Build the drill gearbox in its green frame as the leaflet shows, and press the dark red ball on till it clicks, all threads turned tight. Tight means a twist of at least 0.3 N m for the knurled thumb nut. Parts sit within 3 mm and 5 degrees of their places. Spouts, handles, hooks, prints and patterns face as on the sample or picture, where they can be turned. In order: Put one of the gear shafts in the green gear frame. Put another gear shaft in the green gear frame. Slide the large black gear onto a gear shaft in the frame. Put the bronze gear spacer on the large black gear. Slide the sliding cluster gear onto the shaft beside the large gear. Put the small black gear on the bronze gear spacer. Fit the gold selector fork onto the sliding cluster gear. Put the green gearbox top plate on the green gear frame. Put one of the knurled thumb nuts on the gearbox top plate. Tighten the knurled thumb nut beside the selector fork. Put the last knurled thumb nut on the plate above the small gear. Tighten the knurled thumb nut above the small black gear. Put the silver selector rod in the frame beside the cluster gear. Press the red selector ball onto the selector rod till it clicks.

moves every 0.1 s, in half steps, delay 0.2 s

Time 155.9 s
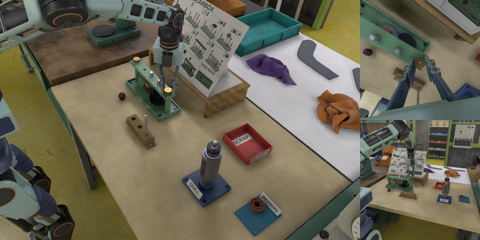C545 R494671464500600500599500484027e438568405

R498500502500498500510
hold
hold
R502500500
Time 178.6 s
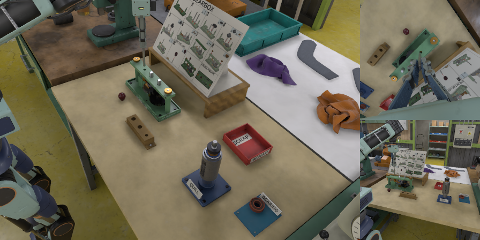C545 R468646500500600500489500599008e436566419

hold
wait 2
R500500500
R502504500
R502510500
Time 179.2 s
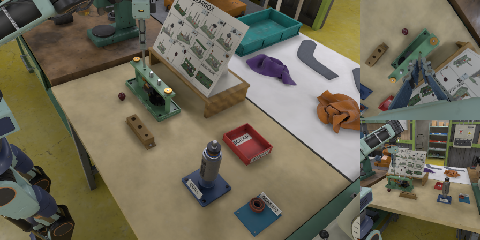C545 R468647500500600500489500599008e436566419

R500512500
R500512500
R500510500
R500510500
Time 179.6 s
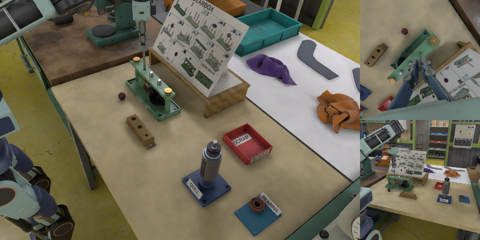C545 R468649500500600500489500599008e436567419

R500510498
R500512498
R500512500
R500510500
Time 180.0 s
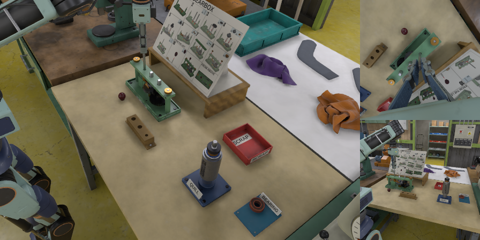C545 R468651500500600500489500599008e437568419

R498510500
R498512500
R500512500
R500510500
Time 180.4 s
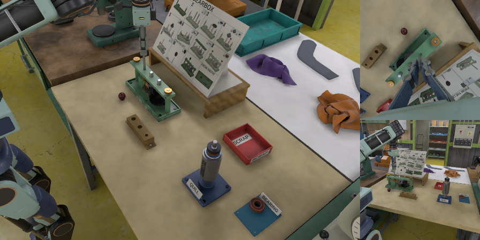C545 R468654500500600500489500599008e437569419

R500510500
R500512500
R500512500
R500510500
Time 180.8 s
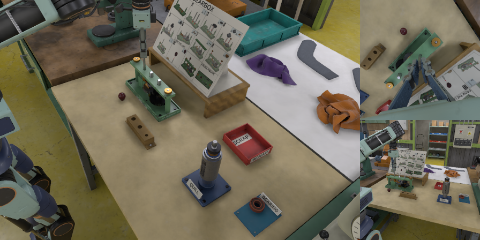C545 R468656500500600500489500599008e438570419

R500510500
R500510500
R500512500
R500512500
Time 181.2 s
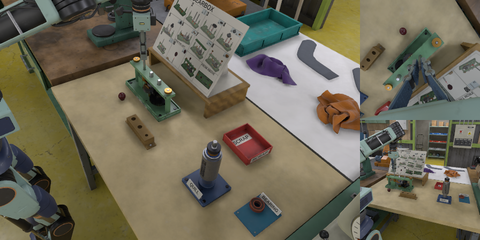C545 R468659500500600500489500599008e438571419

R500512500
R500510500
R500510500
R500510500
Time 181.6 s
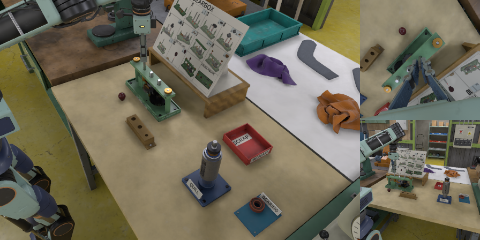C545 R468661500500600500489500599008e439572419

R500512500
R500512500
R498512500500500502500
R498510500
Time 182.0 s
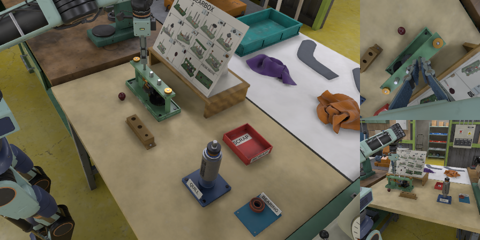C545 R468664500500600500489500599008e439574419

R498510498
R498512498
R498512500
R500512500
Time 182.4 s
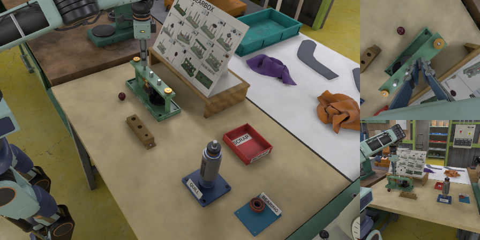C545 R468666500500600501489499599008e439575419

R500512500
R498512500
R498510500
R498508500
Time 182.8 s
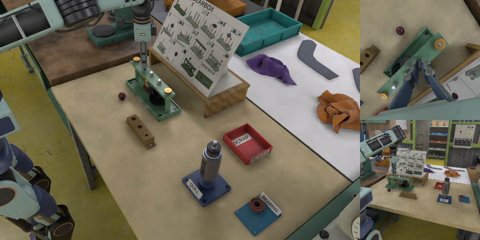C545 R468669500500600501489499599008e440576420

R500506500
hold
hold
R500500500500500500500
hold
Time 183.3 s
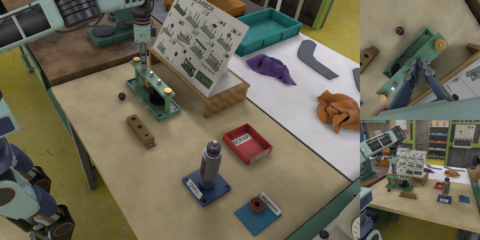C545 R468669500500600500489500599008e440576420

hold
hold
R500500500500500500540
hold
hold
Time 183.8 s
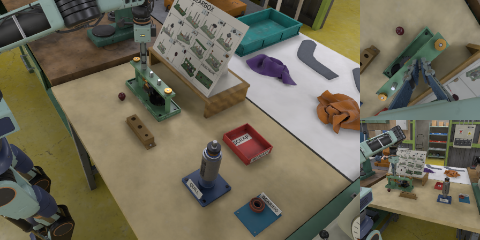C545 R468669500500600500489500599009e440576420

hold
hold
hold
R500494500
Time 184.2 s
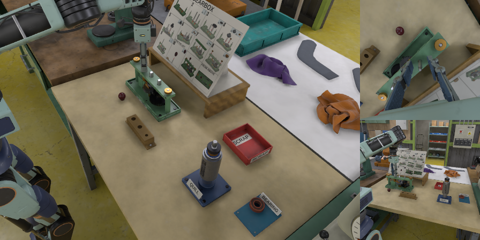C545 R468670500500600500489500599048e440576420

R498480498
R492462494
R480446488
R464450478500498502500
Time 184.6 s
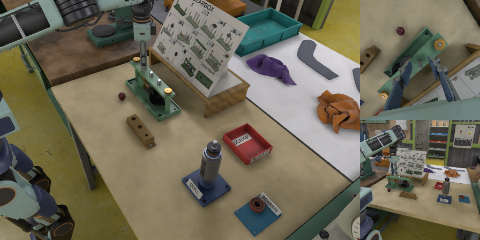C545 R467665500500600500489500599049e439574419

R440474462
R426506452500498500500
R424536452500498500500
R434558460
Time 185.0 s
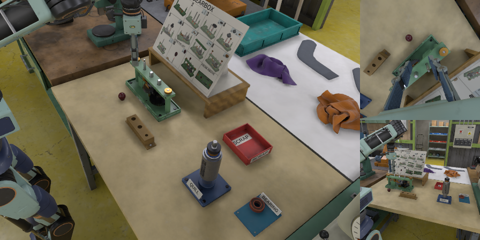C545 R455660492500600501488499599049e436565410

R452578470498498502500
R470584480
R484578490500498502500
R494564496
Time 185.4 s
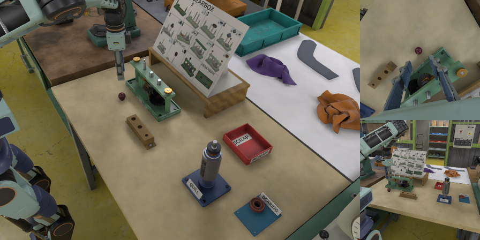C545 R445675485500600500487500599049e437566407

R498546500
R500530502
R500514500
hold
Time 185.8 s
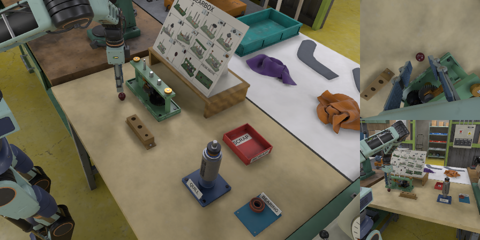C545 R444686485499600500486500599049e439571409

hold
hold
R500512500
R502524500
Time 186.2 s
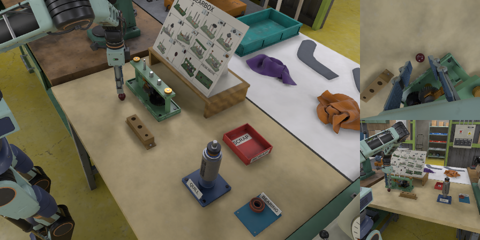C545 R444686485499600500486500599049e439572409

R502536500
R500542500
R500544500500498498500
R500540500
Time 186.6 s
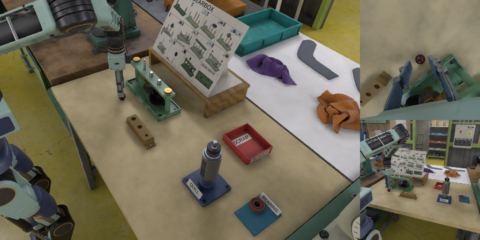C545 R444693485499600500486500599049e441576411

R500528502
R500518500
R500510500
hold
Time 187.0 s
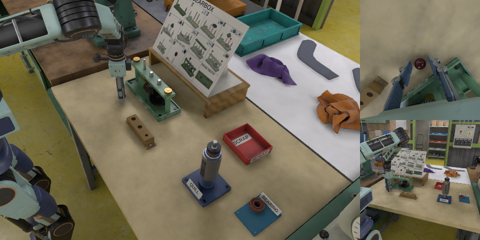C545 R444700485500600500486500599049e442579413

hold
hold
R500500500500500500473
hold
hold
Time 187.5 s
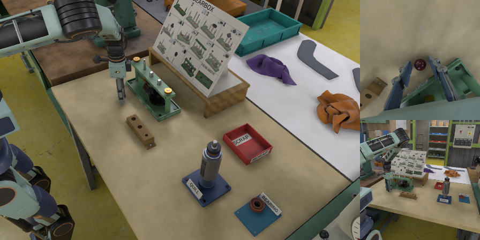C545 R444700485500600500486500599047e442580413

hold
hold
hold
R500490500
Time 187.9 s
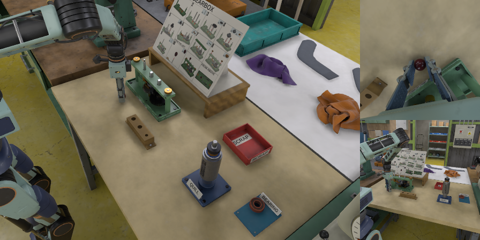C545 R444700485500600500486500599029e442580413

R500472500
R500452500
R500438500
R500424500
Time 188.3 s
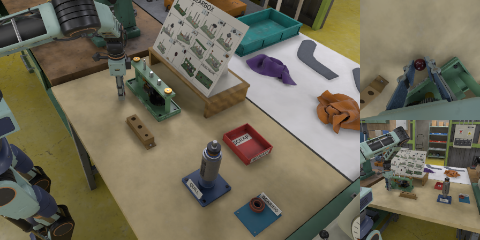C545 R444695485500600500486500599029e441576411

R500410500
R506406504500502502500
R516406510
R532414520
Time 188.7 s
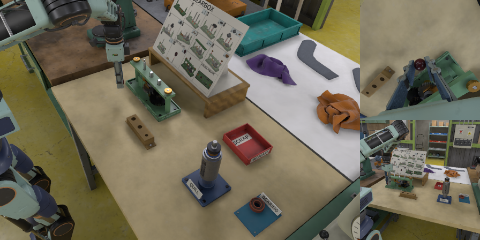C545 R445676485500600501486500599029e437566407

R546424530498502500500
R558440538500504500500
R566454544
R568466542500502498500
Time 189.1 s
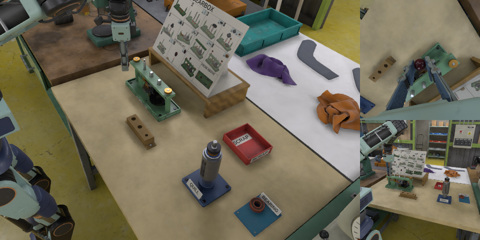C545 R454660491499600500488500599029e435563409

R560478538500502498500
R544492528500502498500
R528508516
R514514508
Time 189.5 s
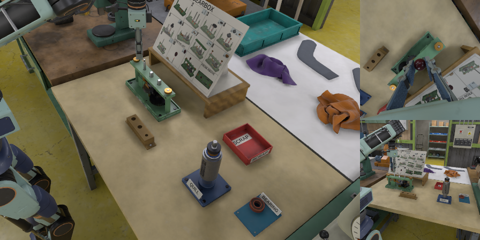C545 R466654499499600500489500599029e437568418

R504508504
hold
R500500500
hold
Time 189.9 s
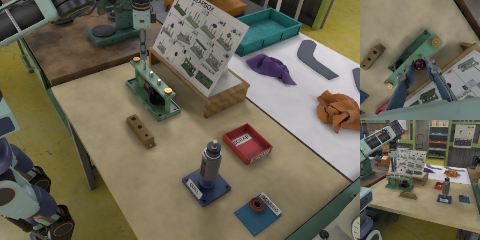C545 R468656500500600500489500599029e437569419

R500502500
R500506500
R502510500
R502510500
R502510500
